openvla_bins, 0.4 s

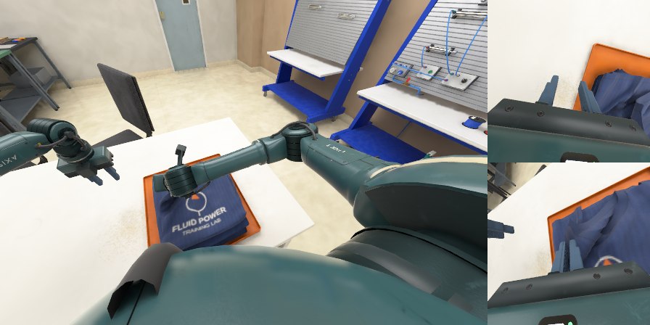R -244 62 551, -49 10 87, 86 -10 50, 6. L -459 55 549, -6 61 79, 90 -32 31, 39. Base. Camera 581, 0 -69 -72

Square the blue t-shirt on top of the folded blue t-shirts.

107 119 138 126 138 115 13 128 128 128 128 128 128 91 128 128 128
